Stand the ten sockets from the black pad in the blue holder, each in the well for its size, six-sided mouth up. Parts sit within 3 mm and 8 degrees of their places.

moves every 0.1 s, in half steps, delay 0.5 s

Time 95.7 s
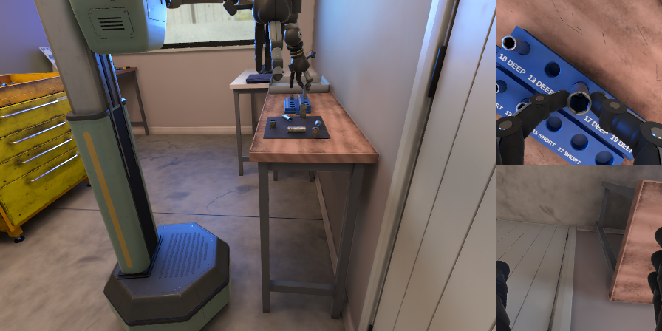C526 R512515404499600500494500600126t500425645i523574647m500574647r477574647e464423351 L566555572531594517543503410014t500517644i523415642m500485646r477414642e483454589

L498508500
L496506499
L496506499
L498508502
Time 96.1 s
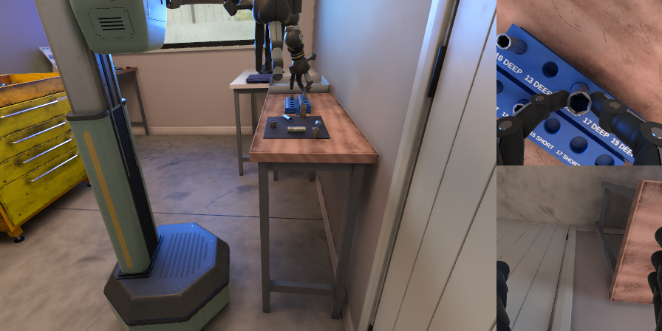C526 R512515404499600500494500600126t500425645i523574647m500574647r477574647e464423351 L566557572530594518543503410014t500517644i523415643m500485646r477414642e484456588

L498508502
L498508500
L498508500
L498508500
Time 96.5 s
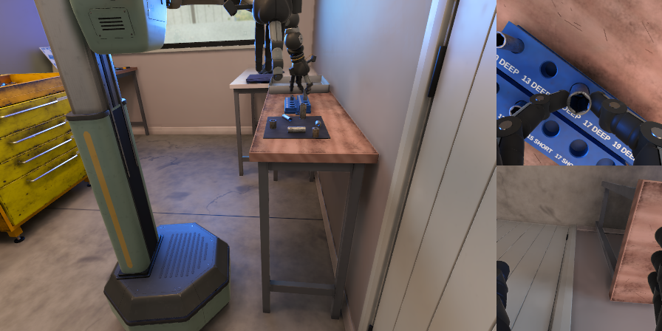C526 R512515404499600500494500600126t500425645i523574647m500574647r477574647e464423351 L566559572530594518543503410014t500517644i523415643m500485646r477414642e484457587

hold
hold
Lt500483493m500526488
L498498502t500494498m500509497
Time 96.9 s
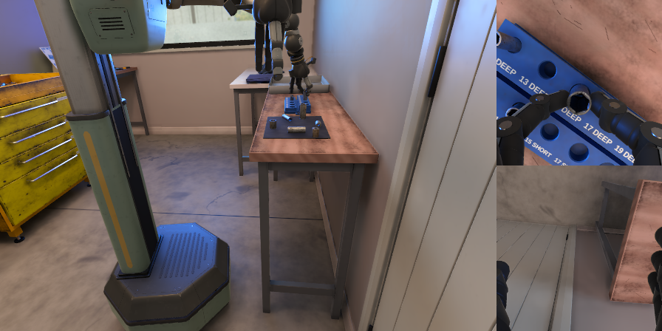C526 R512515404499600500494500600126t500425645i523574647m500574647r477574647e464423351 L566562572530594518543503410014t500517644i523415643m500485646r477414642e484458587

Lt500501500m500500501
Lm500499500
Lt500501500
L498494502m500500499
L498480502t500503500m500498499
L497464495t500508500i500494496m500493500r500495496
L492452476500498498500t500513500i500491494m500488500r500491494
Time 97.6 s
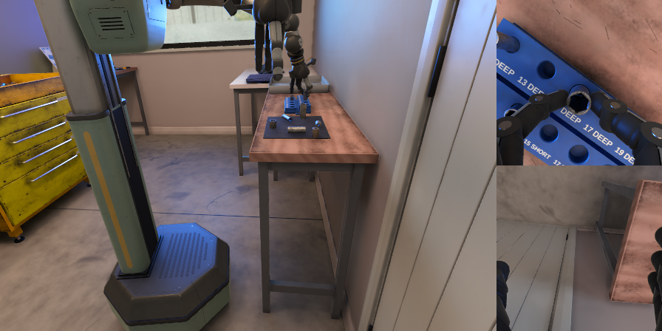C526 R512515404499600500494500600126t500425645i523574647m500574647r477574647e464423351 L566562572530594518543503410017t500518644i523415643m500483647r477414642e485458587

L486448451500496498500i500487491m500489500r500490493
L481460424498494500500i500488491m500493500r500489492
L476474405498494500500r500495495
L474488394498492500500i500495495r500493494
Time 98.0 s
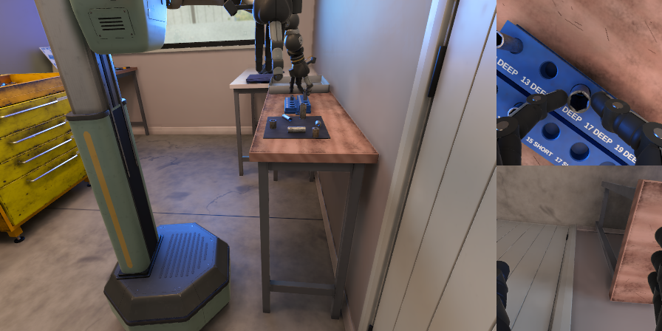C526 R512515404499600500494500600126t500425645i523574647m500574647r477574647e464423351 L566560572530594518543503410021t500520644i523415642m500482646r477414642e484458587

L474496394498492500500r500496496
L472504394498492500500i500498498
L473510398500492498500i500498498r500496496
L475520408500492498500r500498498e532514432
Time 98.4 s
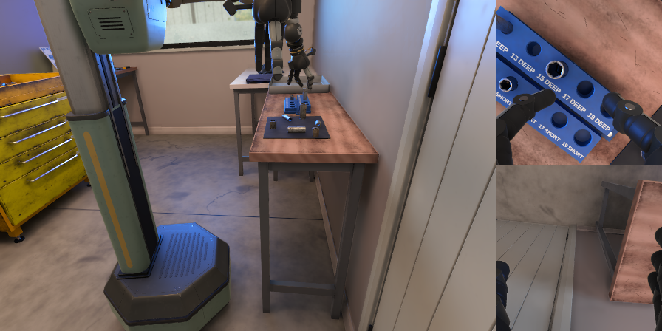C526 R512515404499600500494500600126t500425645i523574647m500574647r477574647e464423351 L563551560531594518546502411043t500531645i523402633m500470646r477403634e485453586

L480526428498494498500e524516445
L487526455i500497498
L492524478r500498498
L495516493i500496496
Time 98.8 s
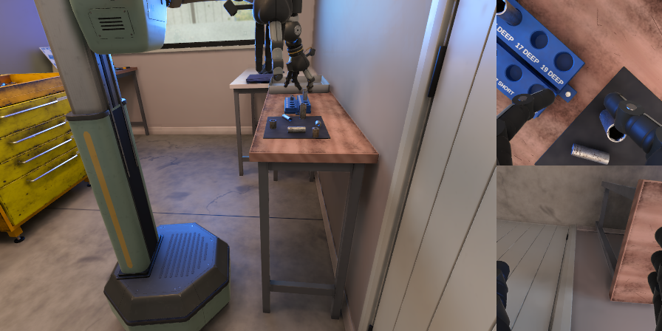C526 R512515404499600500494500600126t500425645i523574647m500574647r477574647e464423351 L557551537530593519551501414044t500532645i523401633m500470646r477402633e491453576

Li500497497
hold
hold
L498510502500498500500t500497500m500503500r500493494
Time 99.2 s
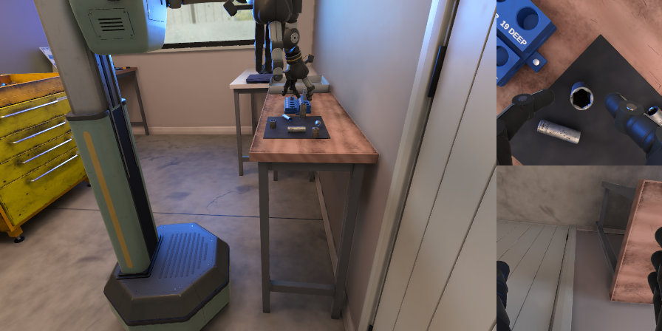C526 R512515404499600500494500600126t500425645i523574647m500574647r477574647e464423351 L554556523531593520554500416044t500532645i523401632m500470646r477403634e496456565

L498522502t500494500m500506500
L498528502t500491500m500509500
L498526502t500489500m500511500
L498518502t500489500m500510500
L498508500t500497500i500501501m500504499r500498498
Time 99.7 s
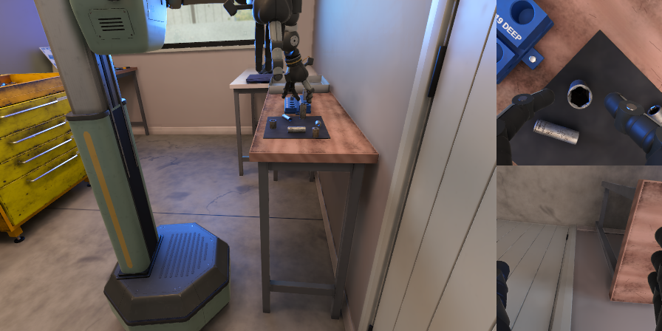C526 R512515404499600500494500600126t500425645i523574647m500574647r477574647e464423351 L554558523531593519554500416044t500532645i523398629m500470646r477404635e496458564

Lt500491497i500504504m500515494r500501500
Lt500483493i500506505m500527487r500503503
Lt500478490i500506505m500532483r500505504
L497500504i500506505r500505504
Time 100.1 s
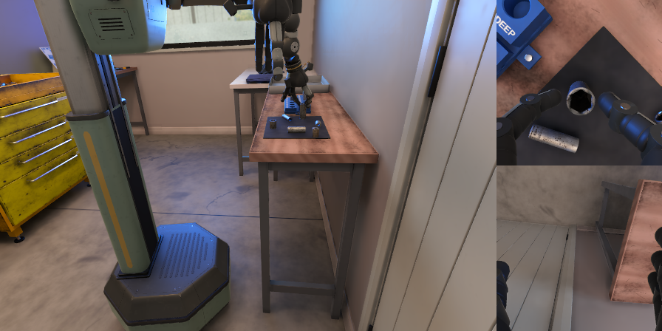C526 R512515404499600500494500600126t500425645i523574647m500574647r477574647e464423351 L554563523530593520555500416029t500525645i523398629m500478646r477400631e497461563

Lt500477490i500506505m500532483r500506504
Lt500478490i500507505r500506504
hold
Lr500506503
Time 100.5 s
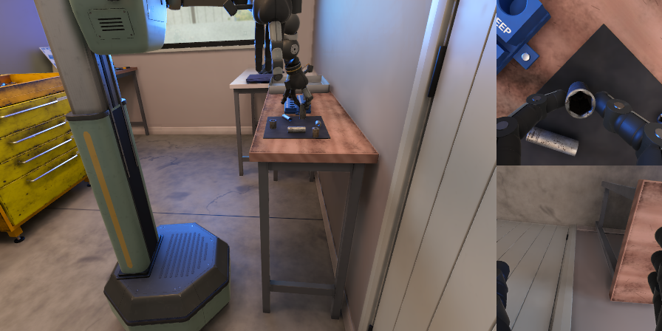C526 R512515404499600500494500600126t500425645i523574647m500574647r477574647e464423351 L554564522530593520555500416020t500521644i523400632m500483645r477403634e497462562

L498490502i500504502r500506503
L497472504i500504503r500506503
L505454517i500505503r500506503
L513438541r500506503
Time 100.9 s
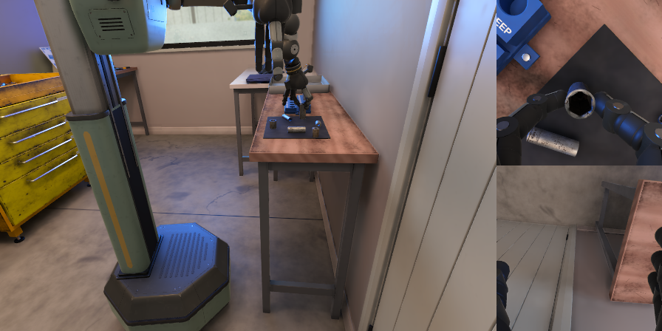C526 R512515404499600500494500600126t500425645i523574647m500574647r477574647e464423351 L554565523530593520555500416019t500520644i523408638m500483645r477409639e497462563

L519440568i500500499r500505502
L526450588i500500499
L527472592i500502501
L526494586i500505502
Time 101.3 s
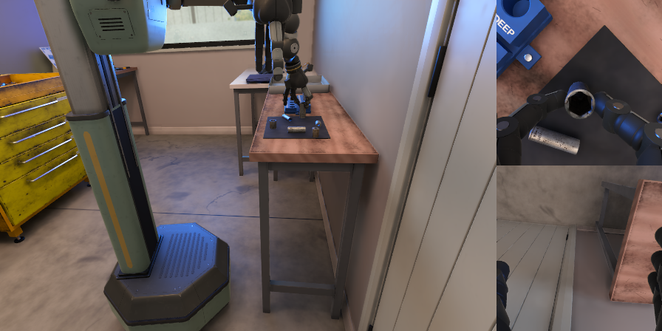C526 R512515404499600500494500600126t500425645i523574647m500574647r477574647e464423351 L554562523530593520555500416019t500520644i523413641m500483645r477416642e497461563

L519512566
L510522534
L502518511i500502501
L498510502
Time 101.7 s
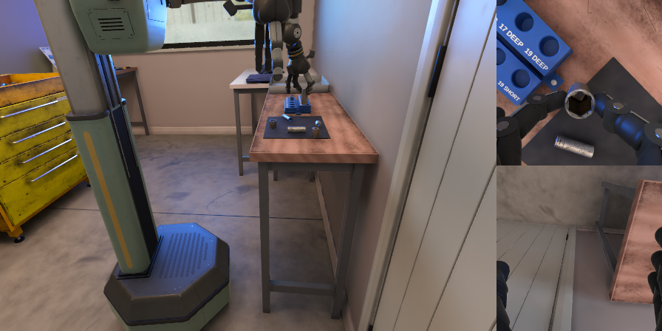C526 R512515404499600500494500600126t500425645i523574647m500574647r477574647e464423351 L558551536530593520554500416019t500520644i523416642m500483645r477422645e493454573

L496500501500500500500
hold
hold
L498500500
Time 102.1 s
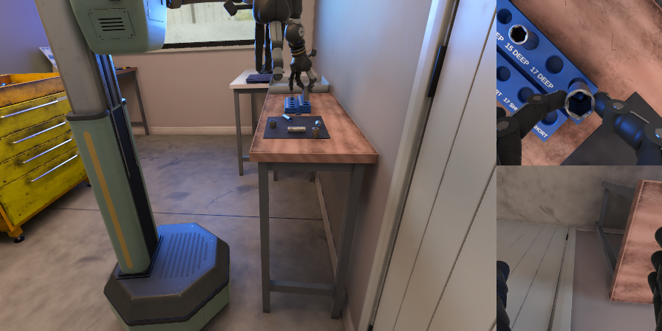C526 R512515404499600500494500600126t500425645i523574647m500574647r477574647e464423351 L563552549530593519554500416019t500520644i523421644m500483645r477422645e490455579

L500504500
L500508502
L498508502
L498508500
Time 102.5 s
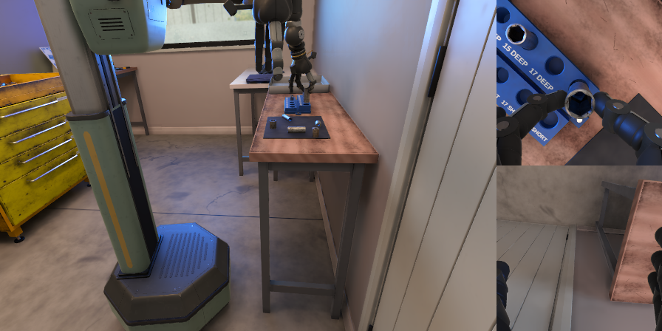C526 R512515404499600500494500600126t500425645i523574647m500574647r477574647e464423351 L563554550530593519554500416019t500520644i523422645m500483645r477422645e490455579

L498508500
L498508500
L498508502
L496508501
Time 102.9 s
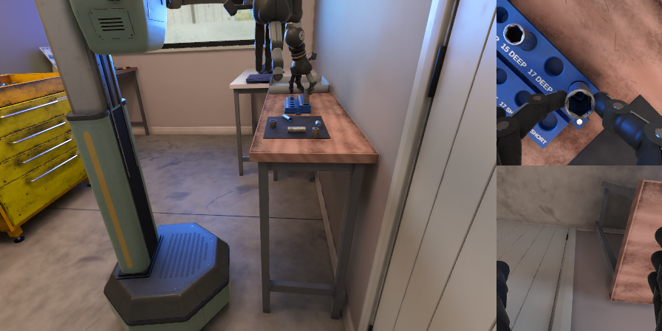C526 R512515404499600500494500600126t500425645i523574647m500574647r477574647e464423351 L563555550530593520554500416019t500520644i523422645m500483645r477422645e490456578

L496506501
L498506500
L498508500
L498508500
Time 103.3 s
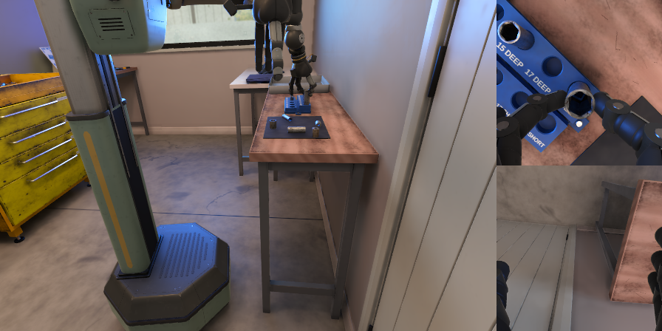C526 R512515404499600500494500600126t500425645i523574647m500574647r477574647e464423351 L563558550530593519554500416019t500520644i523422645m500483645r477422645e490457578

L498508502
L498508502
L498508500
L498504500
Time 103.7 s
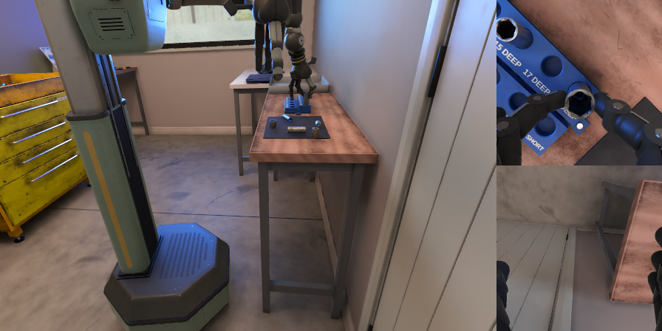C526 R512515404499600500494500600126t500425645i523574647m500574647r477574647e464423351 L563560550530593520554500416019t500520644i523422645m500483645r477422645e490459578

hold
hold
hold
Lt500483493m500525489
